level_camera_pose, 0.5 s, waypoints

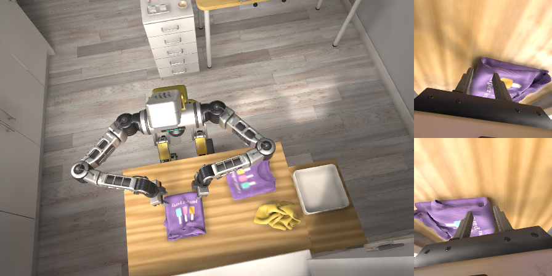R -266 1411 296, 33 94 -7, -18 14 97, 46. L -108 1411 324, -28 94 -19, 18 -14 -97, 43. Base. Camera 1459, -4 91 40, 100 4 0
R433853324533594493482514597046 L473853331472594481518486403043 B500500500

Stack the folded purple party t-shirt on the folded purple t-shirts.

R434858324532595494481512597046 L474858330471594482518487402043
